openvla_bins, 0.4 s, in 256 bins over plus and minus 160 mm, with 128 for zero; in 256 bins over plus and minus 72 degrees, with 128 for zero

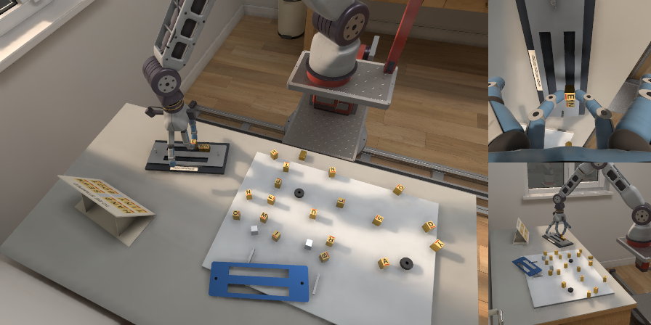R -179 -69 916, 9 57 82, 11 -82 56, 126, tips 18 -98 131, 18 104 128, -18 15 149, -18 -15 149. Camera 758, -8 -57 -82

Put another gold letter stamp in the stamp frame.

128 130 131 128 128 128 255 128 128 128 128 128 128 128 128 128 128 128 128
